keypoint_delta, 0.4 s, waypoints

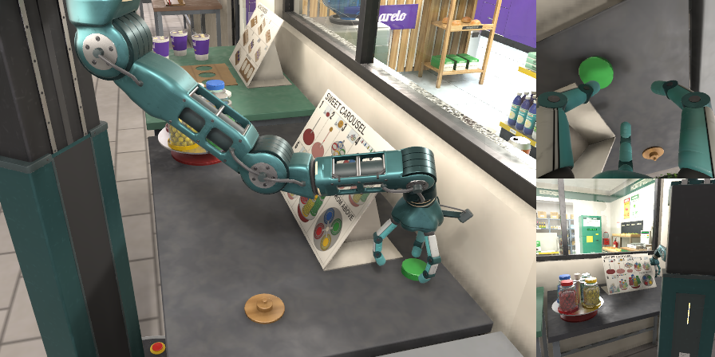R 290 642 803, -6 100 -7, -60 -9 -80, 85, tips 0 -51 153, 44 25 152, -44 26 152. Base. Camera 706, 0 49 87, 100 -1 0

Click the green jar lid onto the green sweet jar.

R531511539546492491483512545t500500500i501501500m500500500
